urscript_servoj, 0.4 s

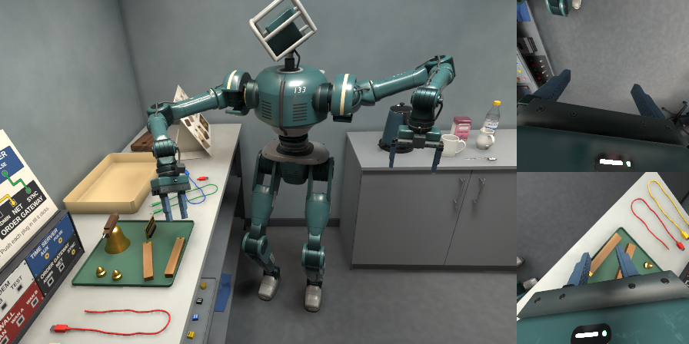R joints 80 47 -83 86 -98 55 -35, 615 -201 143, 46 34 -82, 87 -33 35, 46. L joints 34 113 -30 119 110 -86 16, 295 454 237, 0 0 -100, 0 100 0, 110. Torso joints 381. Base. Camera 1318 325 750, -82 -30 -49, -32 95 -4
servoj([1.4017, 0.8221, -1.4493, 1.5024, -1.7155, 0.9547, -0.6149]) # right
rq_move(149) # right
servoj([0.5950, 1.9760, -0.5275, 2.0769, 1.9123, -1.4999, 0.2752]) # left
rq_move(0) # left
set_torso([0.381])
set_base([0.000, 0.000, 0.0000])

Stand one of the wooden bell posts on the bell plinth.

servoj([1.2620, 0.7939, -1.3541, 1.2412, -1.5778, 0.7523, -0.5201]) # right
